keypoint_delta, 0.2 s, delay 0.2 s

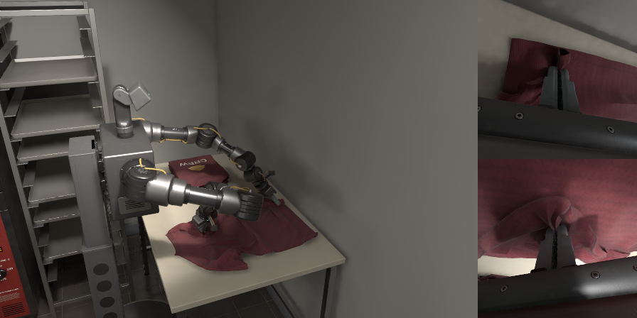R -158 1046 1469, -16 91 39, -73 16 -66, 3. L 204 1050 1705, 61 79 3, 35 -24 -91, 3. Base. Camera 1079, 0 43 90, 100 -1 0

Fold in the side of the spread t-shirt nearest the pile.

R498486501505498505497499500 L499491501501500497498502505 B500500500
